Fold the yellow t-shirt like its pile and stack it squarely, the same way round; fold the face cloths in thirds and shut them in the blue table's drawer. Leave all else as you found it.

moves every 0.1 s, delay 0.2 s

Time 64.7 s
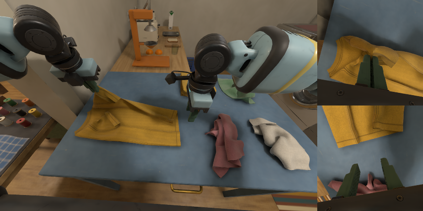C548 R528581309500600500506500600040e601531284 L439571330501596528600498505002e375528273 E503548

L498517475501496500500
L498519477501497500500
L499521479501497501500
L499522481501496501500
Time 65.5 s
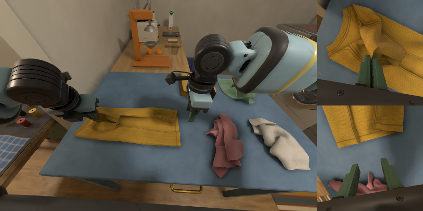C548 R528581309500600500506500600040e601531284 L438588310495595531599500516002e368535265 E503548

L500526494501497501500
L500516496501498501500
hold
hold
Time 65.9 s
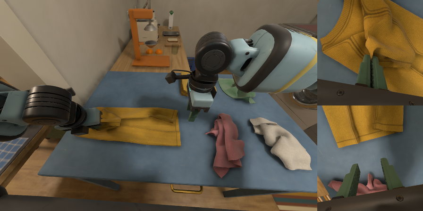C548 R528580309500600500506500600040e601530284 L437598306493594533598500520002e368538265 E503548

hold
hold
L499502499499500500500
L499504498498500500500
L499505498498500499500
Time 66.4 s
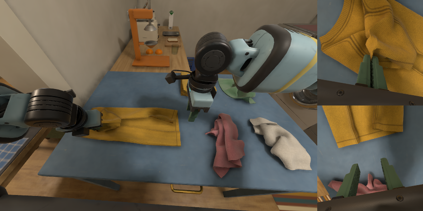C548 R528580309500600500506500600040e601530284 L437598306493594533598500521002e368539265 E503548

L499505498498500499510
L499503498499500500507
hold
L500500499
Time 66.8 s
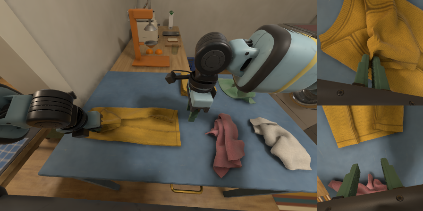C548 R528580309500600500506500600040e601530284 L437600305494595531598500520012e367539264 E503548

hold
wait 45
L500500500500500500508
hold
hold
